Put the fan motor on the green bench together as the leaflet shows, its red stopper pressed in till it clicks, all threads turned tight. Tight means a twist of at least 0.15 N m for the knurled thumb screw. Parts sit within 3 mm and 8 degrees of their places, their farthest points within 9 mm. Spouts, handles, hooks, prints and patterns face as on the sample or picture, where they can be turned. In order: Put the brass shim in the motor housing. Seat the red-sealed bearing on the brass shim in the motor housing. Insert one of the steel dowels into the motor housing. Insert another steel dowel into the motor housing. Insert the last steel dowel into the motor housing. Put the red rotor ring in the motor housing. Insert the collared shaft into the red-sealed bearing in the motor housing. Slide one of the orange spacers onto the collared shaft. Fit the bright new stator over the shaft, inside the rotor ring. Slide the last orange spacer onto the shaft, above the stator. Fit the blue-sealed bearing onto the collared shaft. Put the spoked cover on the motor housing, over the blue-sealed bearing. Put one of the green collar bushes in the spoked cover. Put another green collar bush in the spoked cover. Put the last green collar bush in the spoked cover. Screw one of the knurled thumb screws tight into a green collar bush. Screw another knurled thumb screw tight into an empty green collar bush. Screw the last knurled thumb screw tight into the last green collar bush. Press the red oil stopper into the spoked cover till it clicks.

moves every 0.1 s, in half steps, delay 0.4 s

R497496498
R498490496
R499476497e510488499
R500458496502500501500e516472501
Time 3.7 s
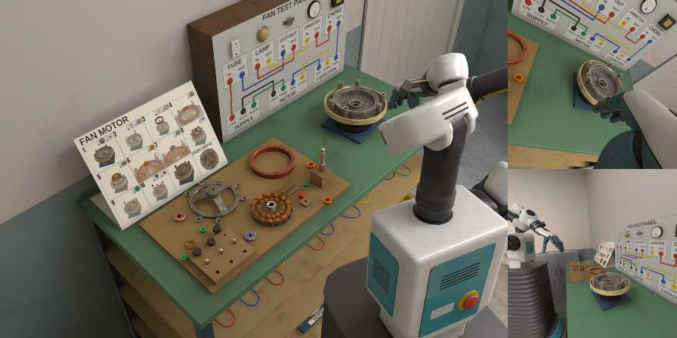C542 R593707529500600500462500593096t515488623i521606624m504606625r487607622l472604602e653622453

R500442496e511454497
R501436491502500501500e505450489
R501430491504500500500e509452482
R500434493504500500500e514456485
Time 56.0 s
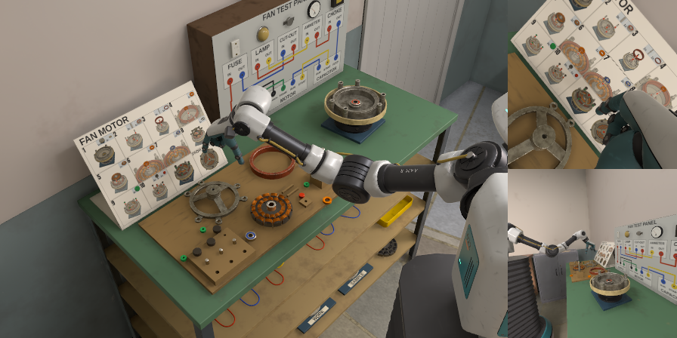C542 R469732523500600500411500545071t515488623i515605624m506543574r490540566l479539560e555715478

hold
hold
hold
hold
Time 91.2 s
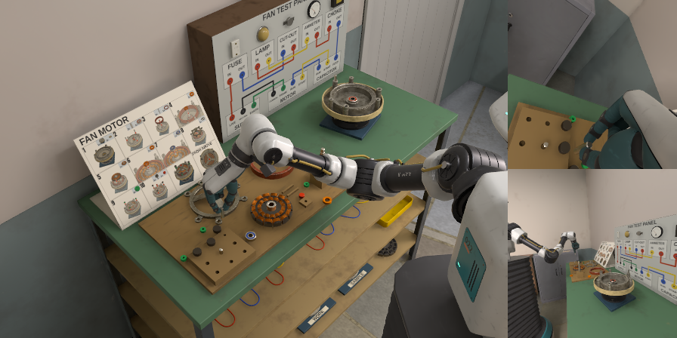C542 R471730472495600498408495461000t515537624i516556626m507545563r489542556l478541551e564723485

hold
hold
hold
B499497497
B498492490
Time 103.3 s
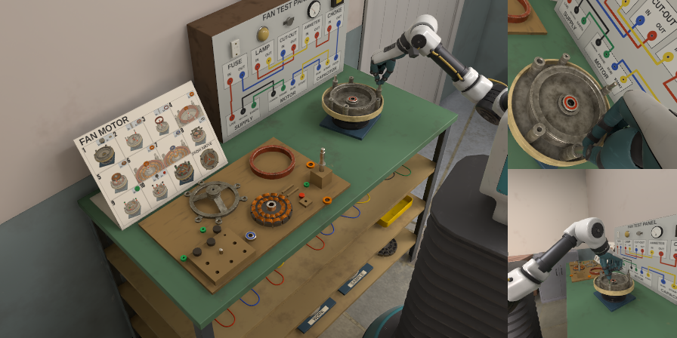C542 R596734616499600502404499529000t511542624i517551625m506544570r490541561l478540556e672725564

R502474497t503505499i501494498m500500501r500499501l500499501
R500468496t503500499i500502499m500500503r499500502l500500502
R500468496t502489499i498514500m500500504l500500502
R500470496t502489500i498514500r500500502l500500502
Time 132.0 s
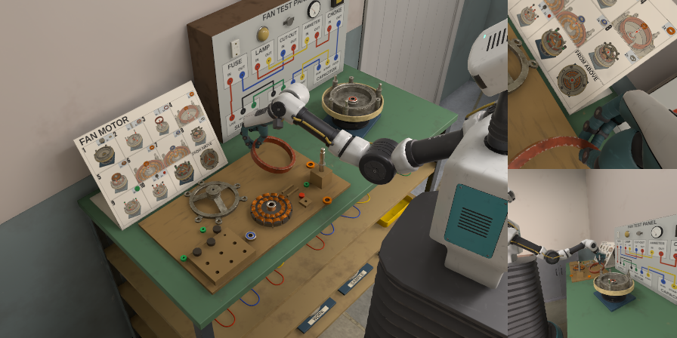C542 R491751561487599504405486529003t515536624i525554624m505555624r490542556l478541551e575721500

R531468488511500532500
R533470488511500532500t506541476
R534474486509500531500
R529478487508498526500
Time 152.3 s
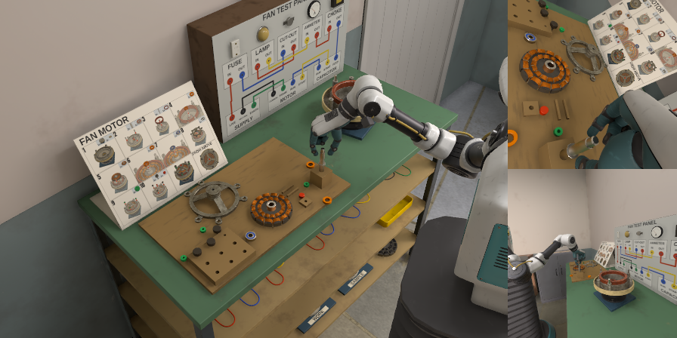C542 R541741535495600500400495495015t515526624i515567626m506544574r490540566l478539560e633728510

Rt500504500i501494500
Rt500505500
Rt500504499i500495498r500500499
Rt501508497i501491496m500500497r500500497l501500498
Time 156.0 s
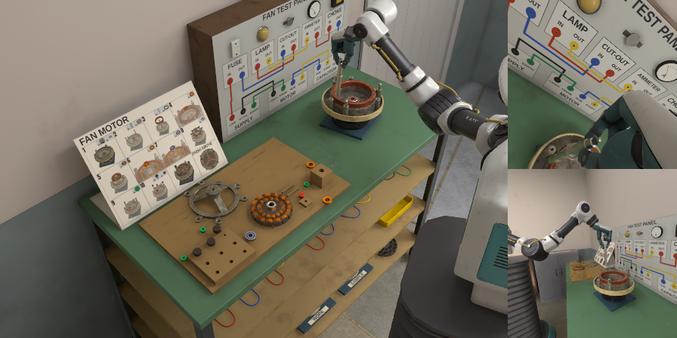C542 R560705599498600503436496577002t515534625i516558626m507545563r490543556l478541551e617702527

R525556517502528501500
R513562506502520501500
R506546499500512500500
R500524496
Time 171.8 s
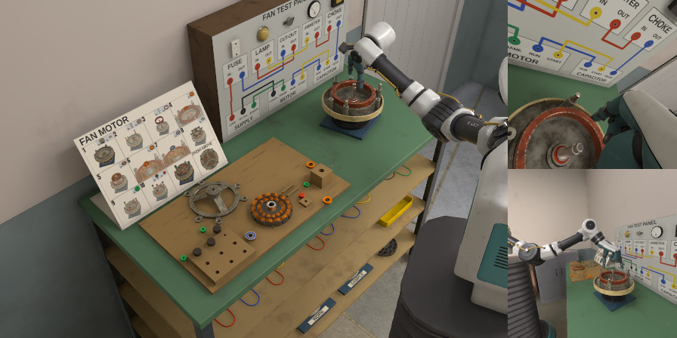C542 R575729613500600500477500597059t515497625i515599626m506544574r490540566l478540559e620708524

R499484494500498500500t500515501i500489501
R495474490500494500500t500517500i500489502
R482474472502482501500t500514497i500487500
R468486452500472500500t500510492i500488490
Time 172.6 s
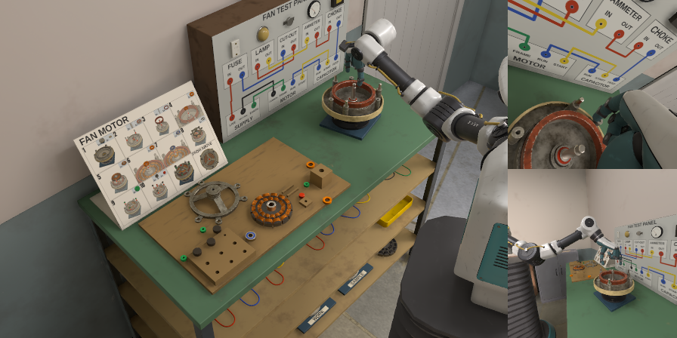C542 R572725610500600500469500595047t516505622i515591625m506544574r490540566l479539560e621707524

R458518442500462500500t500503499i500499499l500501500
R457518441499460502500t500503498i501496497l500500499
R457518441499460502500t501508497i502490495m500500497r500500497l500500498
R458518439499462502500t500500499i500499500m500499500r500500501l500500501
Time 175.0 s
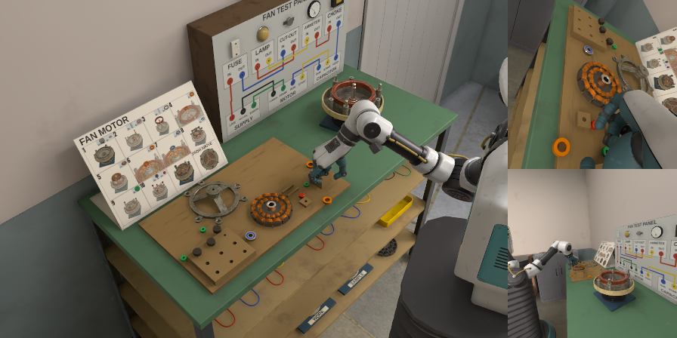C542 R543756516499600501406500466022t516521607i517573608m506544574r490540566l478539559e631738498

hold
hold
hold
hold
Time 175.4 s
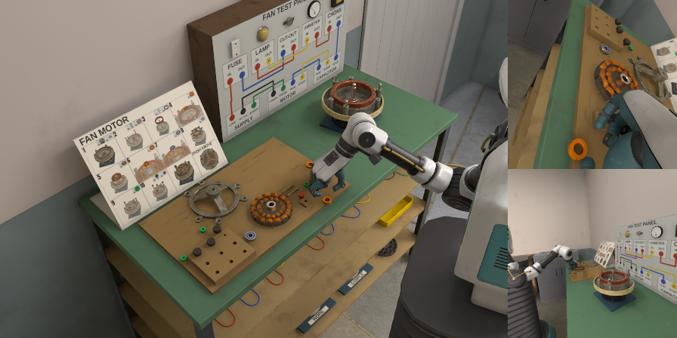C542 R543763514500600500408500460022t516521607i517573608m506544574r490540566l478539559e630742492

R498498499
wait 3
R502508497
R502520497
R504528498
R501528498501500498500
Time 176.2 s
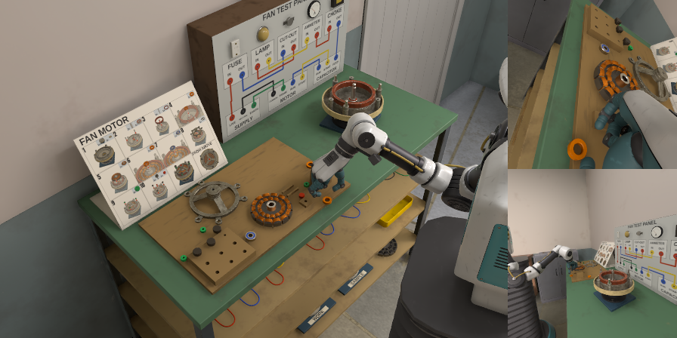C542 R543763514500600500408500460022t516521607i517573608m506544574r490540566l478539559e630742492

R501526498
R502522497
R502510497
hold
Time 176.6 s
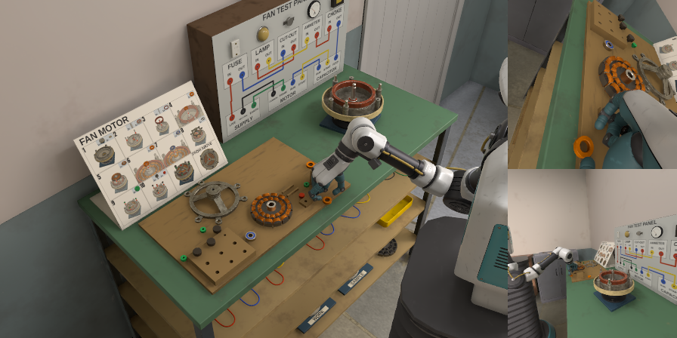C542 R543768514500600500408500460022t516521607i517573608m506544574r490540566l478539559e631743491

hold
Rt501505500i501495500
hold
Ri501495500
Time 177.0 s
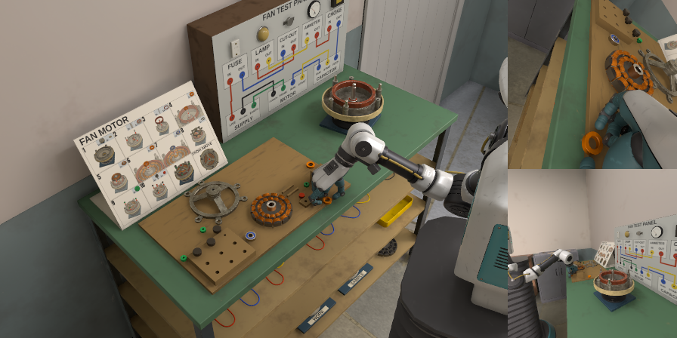C542 R543772514500600500408500460022t516521607i517573608m506543574r490540566l478539559e631744488

Ri500495500
Rt500501500i500495500
Rt500502500i500495500
Rt499499499i500499499
Rt500503498i501497498m500500498r500500498l501500499
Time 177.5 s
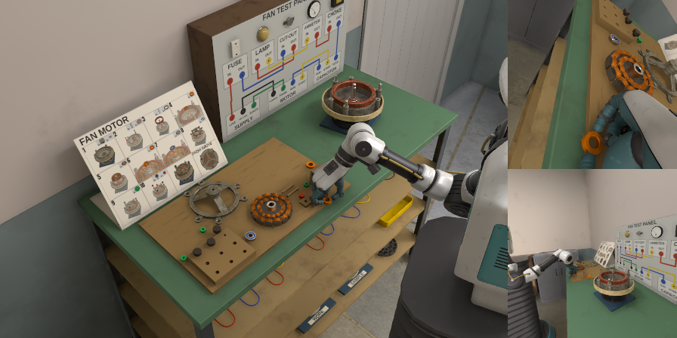C542 R543772514500600500408500460015t517525607i518568608m506543574r490540566l478539559e631744488

Rt500506497i501494497m500500497r500500497l501500497
Rt501507498m500500497r500500497
Rt500507498i501492497m500500497r500500497l501500497
Ri502491497m500500497r500500497
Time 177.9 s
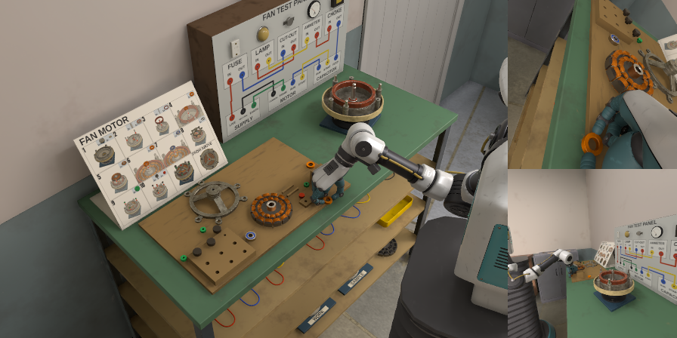C542 R543772514500600500408500460014t517525606i518565608m506543574r490540566l478539559e631744488

Rt500507498m500500497r500500497l500500498
Rm500500497r500500497l500500498
hold
Ri501491496m500500497r500501497l500501498
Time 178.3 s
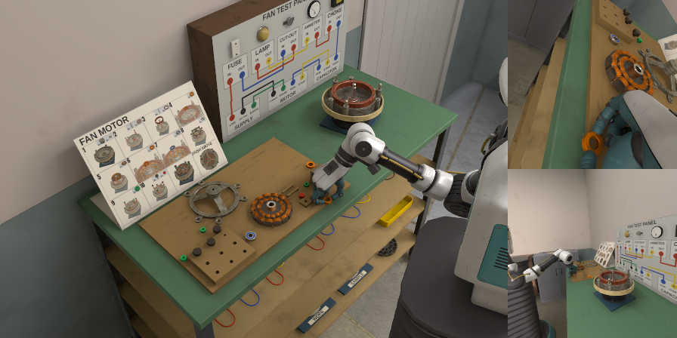C542 R543772514500600500408500460011t517528606i518565608m506544570r490540562l479539556e631744488

R498486499
R500470500500502500500t501507497m500500497l500501498
R502444508500508500500m500501498r499501499l500501499
R507428519500516500500
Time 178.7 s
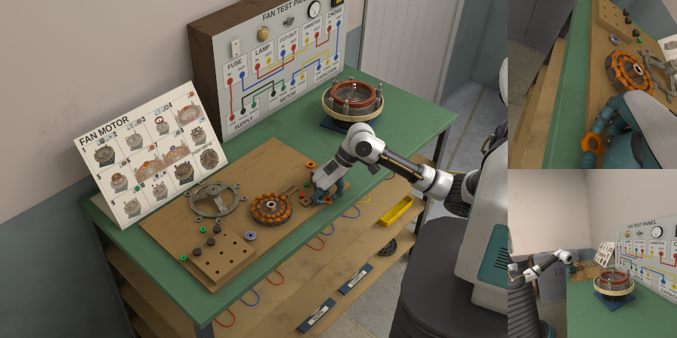C542 R543772514500600500408500460011t517528607i518564608m506544567r490540559l479539554e631744488

R515434540500528500500
R521450558500536500500m500501499r500501499l500501499
R525464567500538500500
R524468569500540500500
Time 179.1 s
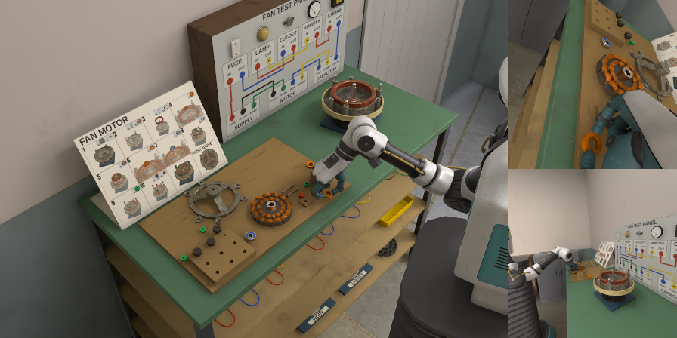C542 R543764515500600500407500464011t518528607i518564608m506544564r490541557l478541552e631743491

R524470569500540500500
R523470570502540501500
R524470571502540501500
R524472569500540500500
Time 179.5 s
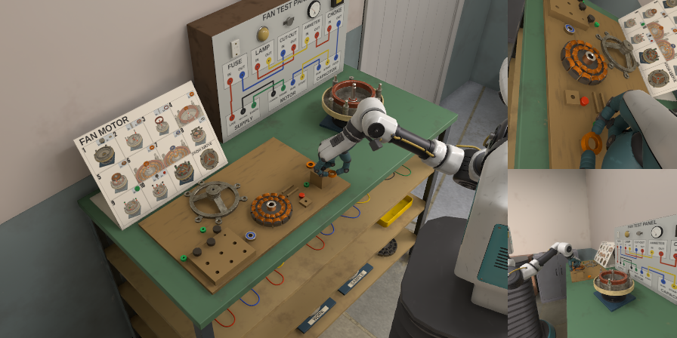C542 R548755527500600500401500487012t518528607i518564608m506545563r490542556l478542551e639734503

R525472570500540500500
R524472569500538500500
R524470569503538499500
R523470570503540499500
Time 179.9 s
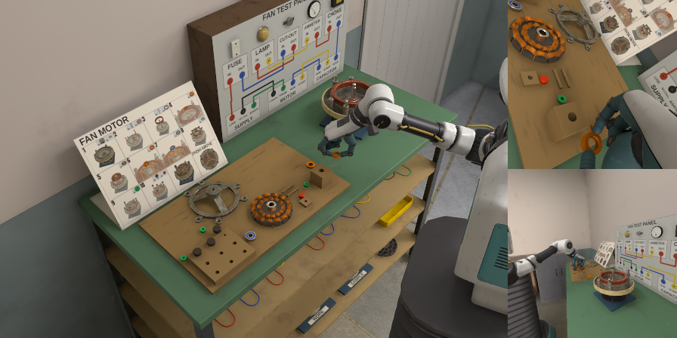C542 R552749542500600500401500516012t518528607i518564608m506545563r490542556l478542551e648724512

R524470569500540500500
R524472569500540500500
R524472569500540500500
R524472569501538498500
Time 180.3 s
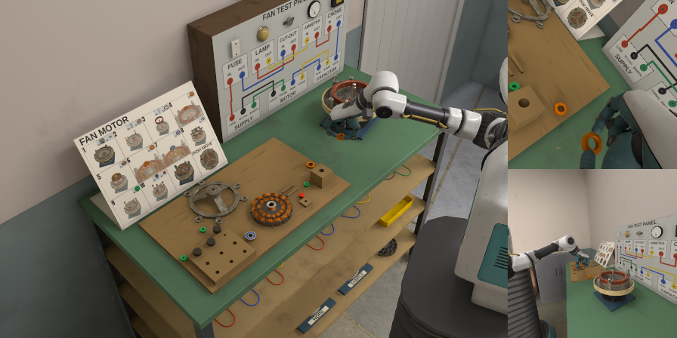C542 R557744557500600500409500542012t518528607i518564608m506545563r490542556l478542551e652714517

R524470569501538498500
R524470569501540498500
R524470569502540501500
R524470569503540499500
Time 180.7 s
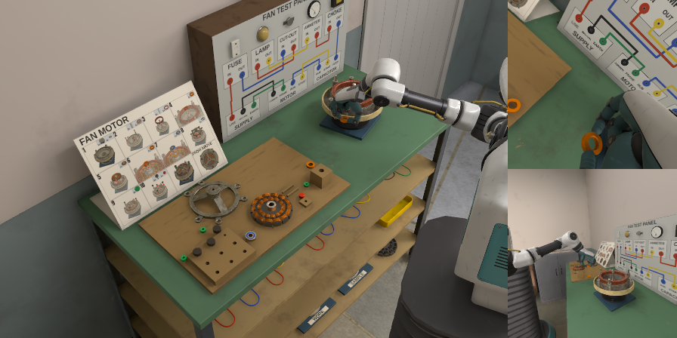C542 R562739571500600499425500566012t518528607i518564608m506545563r490542556l478542551e651710520

R524472569501540498500
R524472569501540498500
R524470569503540499500
R524472569503538499500
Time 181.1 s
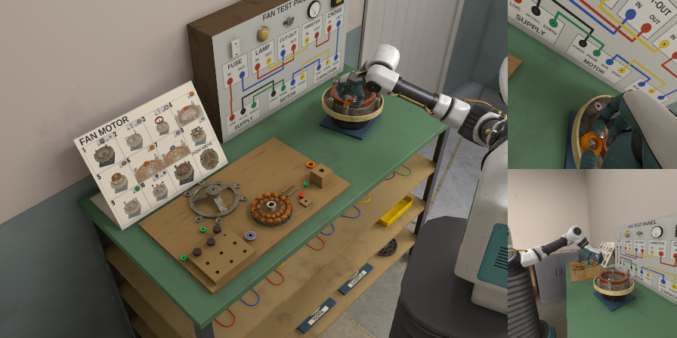C542 R567734586500600499446500584012t518528607i518564608m506545563r490542556l478542551e644712521

R525478567501538498500
R523486561501536498500
R516500543501526498500
R510512522503514499500
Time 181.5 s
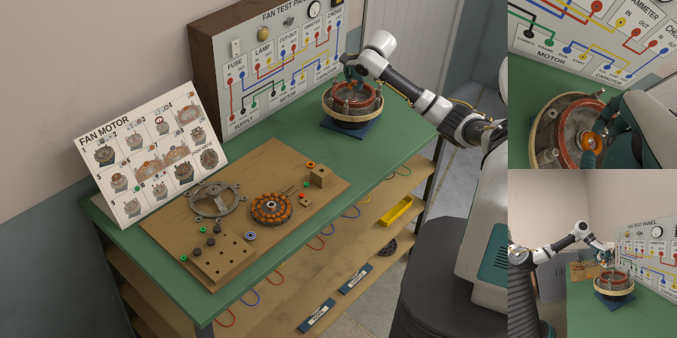C542 R571728601500600500472500596012t518528607i518564608m506545563r490542556l478542551e630712522

R505512508503506499500
hold
R500496496
hold
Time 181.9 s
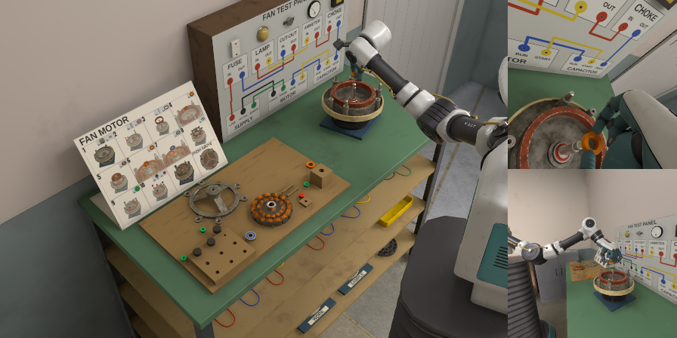C542 R575728612500600499493501600012t518528607i518564608m506545563r490542556l478542551e616708524

hold
hold
Rt499506497i502490495r500501500
hold
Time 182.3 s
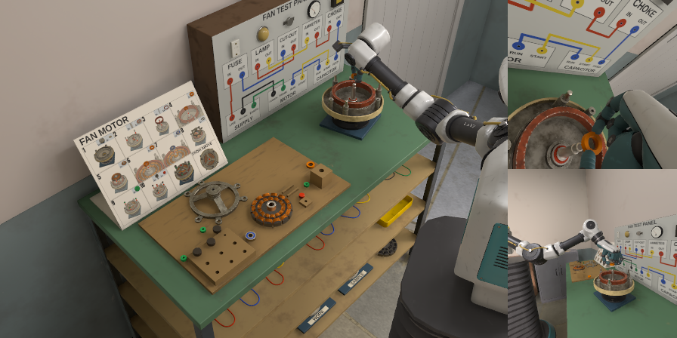C542 R575729613500600500494500600012t518528607i518564608m506545563r490542556l478542551e616708523

R502494497
hold
hold
hold
R502498497
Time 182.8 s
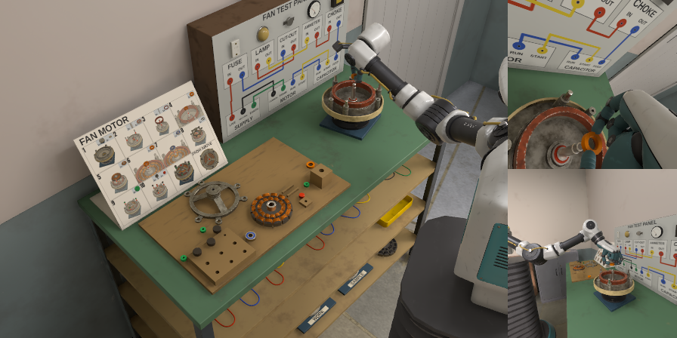C542 R575729613500600500494500600012t518528607i518564608m506545563r490543556l478542551e616708523

R502504497
R499506497502500501500
R499508497
R499508497503500499500
R502510497
R502508497
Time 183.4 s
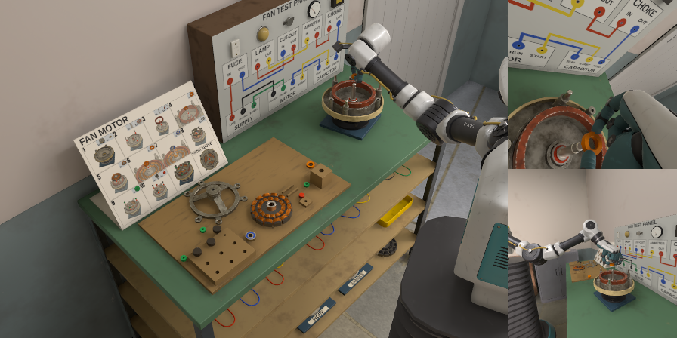C542 R575729613500600500494500600012t518528607i518564608m506545563r490543556l478542551e616709523

R502508497503500499500
R499506497
R499508497
R501508498
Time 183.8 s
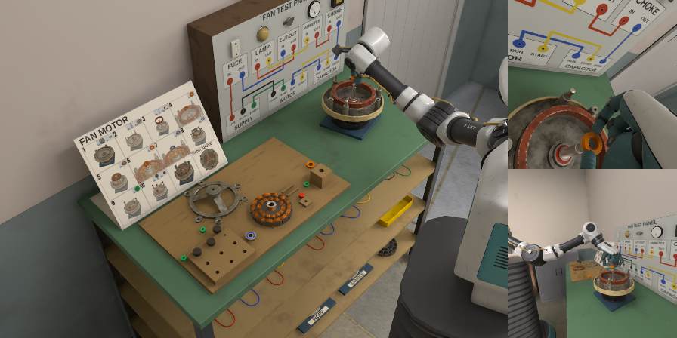C542 R575732613500600501494499600012t518528607i518564608m506545563r490543556l478542551e617710522

R502508497
R502508497
R502508497501500503500
R502508497
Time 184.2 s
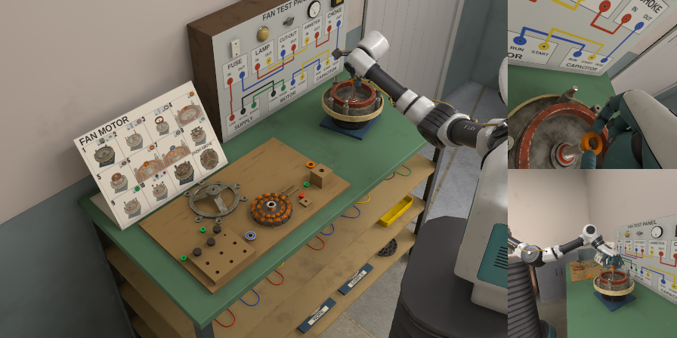C542 R575734614501600502494498600012t518528607i518564608m506545563r490543556l478542551e617711522

R502506497
R500508496501500503500
R500508496
R501508498501500503500
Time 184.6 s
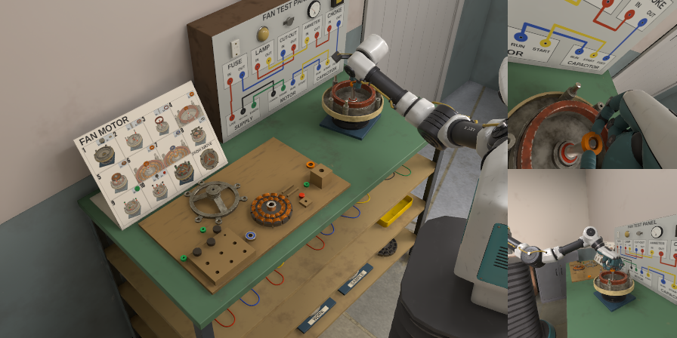C542 R575737614500600502494498600012t518528607i518564608m506545563r490543556l478542551e618712521

R501508498
R502508497499500502500
R500508496501500503500
R502508497501500503500
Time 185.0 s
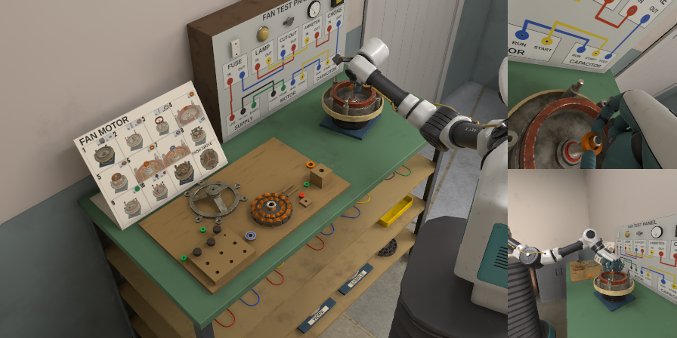C542 R575740614499600503494497600012t518528607i518564608m506545563r490543556l478542551e619713521

R502508497
R502506497499500502500t501506498
R500510496501500503500
R499512497501500503500
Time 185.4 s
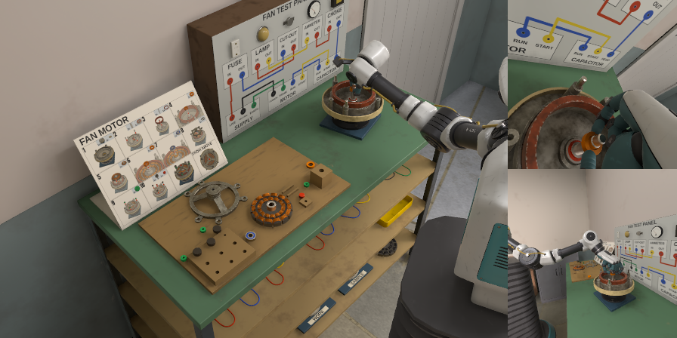C542 R575742614497600502494498600012t518528607i518564608m506545563r490543556l478542551e620714521

R499510497501500503500t499504499i500493496
R500506496
R500508496499500502500
R500510496499500502500
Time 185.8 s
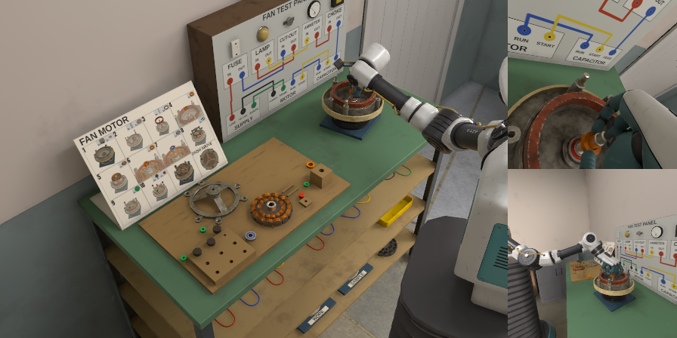C542 R575744614496600502494498600012t518528607i518564608m506546562r490543556l478542551e621714520

R499494497500500500500t500505498i502492496
Rt500506497
hold
hold
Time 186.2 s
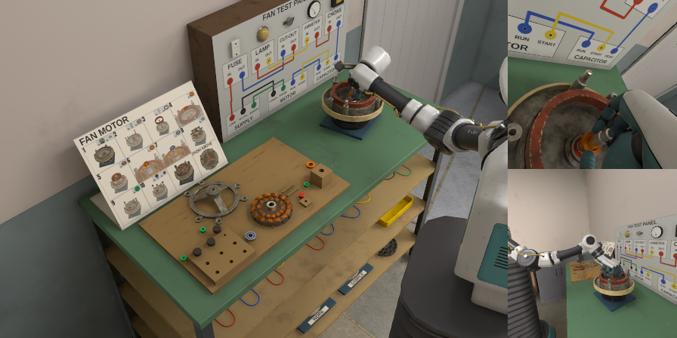C542 R575746614494600502495497600012t518528607i518564608m506546562r490543556l478542551e621715520

hold
hold
R500502496t499504498i500493496
R500508496
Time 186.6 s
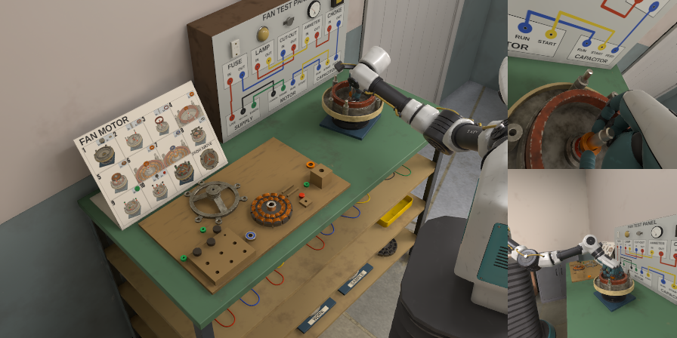C542 R575746614494600502495498600012t518528607i518564608m506545563r490543556l478542551e621715520

R500514496
R502516497499500502500
R502516497501500503500t500505498i502492496
R502514497t500506498i502491496
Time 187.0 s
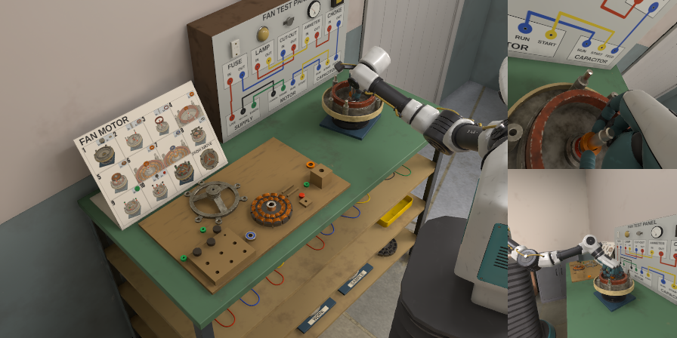C542 R575747614494600502495497600012t518528607i518564608m506545562r490543556l478542551e621715520

R501510494
Ri501491496
hold
hold
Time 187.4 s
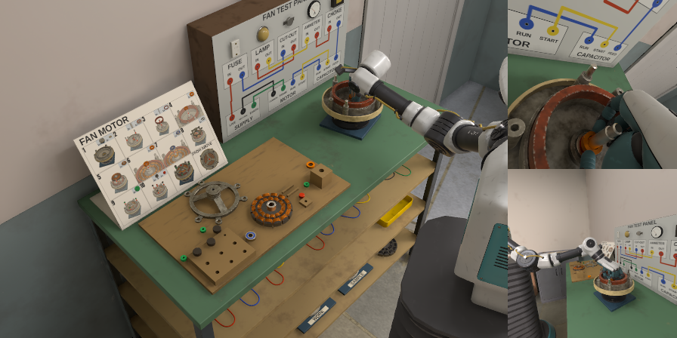C542 R575750614493600503494497600012t518528607i518564607m506545562r490543556l478542551e622716519

hold
hold
hold
hold
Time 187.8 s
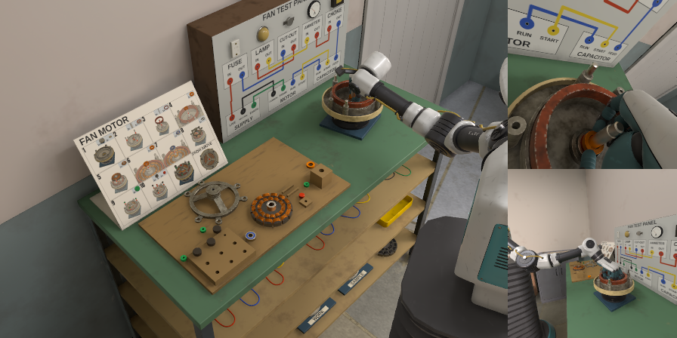C542 R575750613493600503494497600011t518528606i518564607m506545562r490543556l478542551e622716519

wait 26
Rt499505498
hold
hold
hold
hold
hold
hold
hold
hold
hold
hold
hold
hold
hold
hold
hold
hold
hold
hold
hold
Rt498505499i502491496
hold
hold
hold
hold
hold
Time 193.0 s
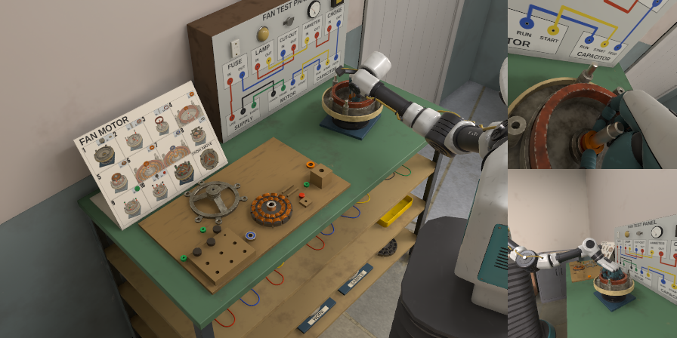C542 R575750613493600503494497600011t518529606i518564607m506545562r490543556l478542551e622717519

R500500496
R500496496t500503499i501493497
R501496498t500501500i500497499
Rt500499500i500501500
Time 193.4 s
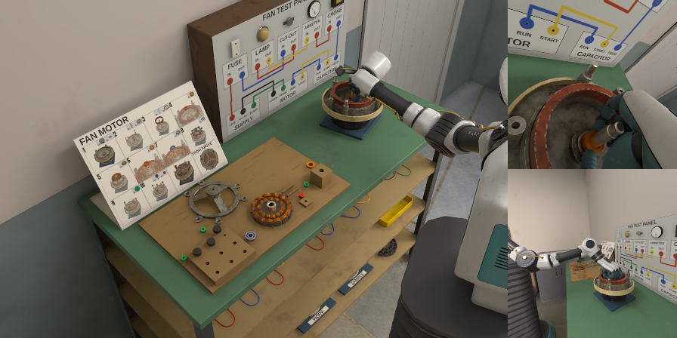C542 R575750613493600503495497600011t517529606i518564607m506545562r490543556l478542551e622717519

R500496496t499497500i500503500
Rt499495500i500504500
Rt499494500i499505500m500498504r500498503l500498504
Rt500497500m500499505r500498506l500499503
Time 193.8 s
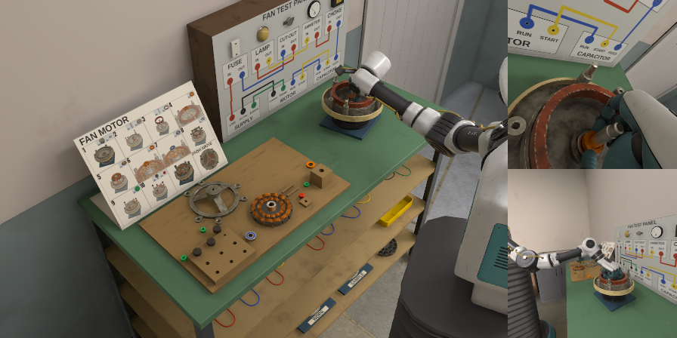C542 R575750613493600502495497600011t517529606i518564607m506546562r490543556l478542551e622716519

Rm500500508r500498506l501498506
R501494498m500500507r500500502l501499503
R501484498m500498510r500500502l500500503
R501466498503498499500t499497500i499503500m500500510r500499503l500500502
